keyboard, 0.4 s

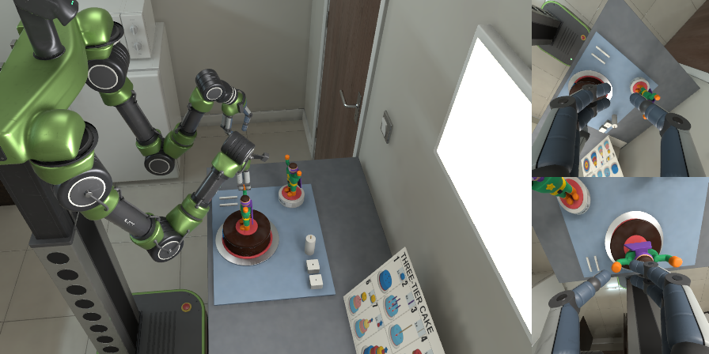R -73 1096 1035, 5 100 4, 4 4 -100, 26, tips 0 -22 145, 12 21 147, -12 21 147. L -96 1028 1210, 9 100 1, 77 -8 63, 26, tips 0 22 146, 12 -21 147, -12 -21 147. Base. Camera 1370, 0 72 69, 100 0 0

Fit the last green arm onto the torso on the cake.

R> d20 r68 s50 i3 e1 l7 L> x1
